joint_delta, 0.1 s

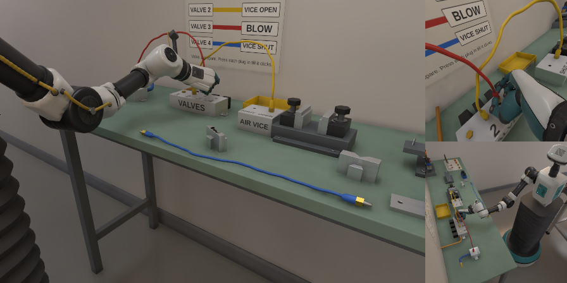R joints 40 2 62 -32 -48 102, 730 -313 945, 75 20 -63, 26 -96 1, 3, tips 17 33 107, 18 58 109, 7 45 63, -11 43 56, -22 42 51. Torso joints 347. Base. Camera -199 -662 1181, 86 30 -41, 33 -94 0

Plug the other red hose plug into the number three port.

R499500497498503503497t501509495i502489493m500500499r500499500l500500499 B500500500
